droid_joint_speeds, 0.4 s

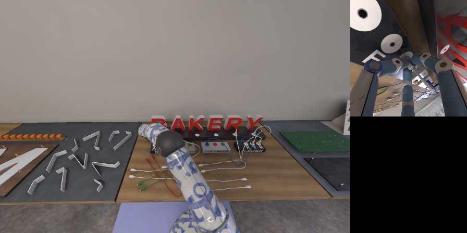R joints -33 54 2 69 -42 68 115, 618 202 57, 30 -52 -80, 40 -70 60, 11, tips 0 -8 143, 14 6 146, -16 7 146. Torso joints 521. Base. Camera 28 149 715, 82 -2 -58, -2 -100 0

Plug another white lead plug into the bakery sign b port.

[-0.03, -0.03, 0.01, -0.02, 0.02, 0.06, -0.02, 0.82, 0.000, -0.013, 0.003, 0.002, 0.001, 0.000, 0.002, 0.001, 0.000, 0.000, 0.000, 0.000, 0.000]
